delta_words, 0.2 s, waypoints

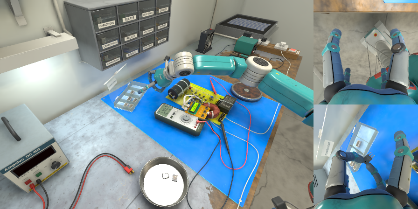R -10 437 620, -54 73 41, 53 68 -50, 11, tips 0 -14 111, 79 0 120, 0 10 111, -80 0 119. L 322 464 51, 0 100 0, -9 0 100, 126, tips 0 73 123, 73 0 123, 0 -73 123, -73 0 123. Camera 1338, 2 67 74, 100 -3 0

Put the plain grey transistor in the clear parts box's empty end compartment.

R left 19 away 38 tipaway 6 ccw 6 tipleft 4 close 11t500502498i500500500m500495497r500500500
